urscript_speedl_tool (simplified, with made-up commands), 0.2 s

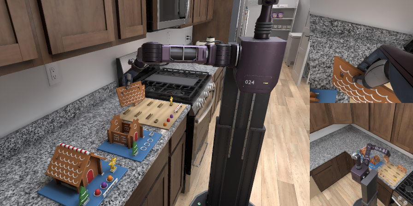R -170 401 1123, -18 91 -38, -69 16 71, 2, tips 13 31 105, 18 46 106, 3 45 105, -11 41 103, -23 41 91. Base. Camera 1544, -1 41 91, 100 1 0

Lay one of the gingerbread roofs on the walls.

speedl(in_tool([0.109, -0.161, -0.036, 0.03, 0.00, 0.68]), a=5)
rq_move(255)
set_thumb([-0.008, -0.003, 0.000])
set_index([0.000, -0.005, -0.004])
set_middle([0.000, 0.000, 0.000])
set_ring([0.000, -0.005, -0.006])
set_little([0.000, 0.000, 0.000])
set_base([0.000, 0.000, 0.00])
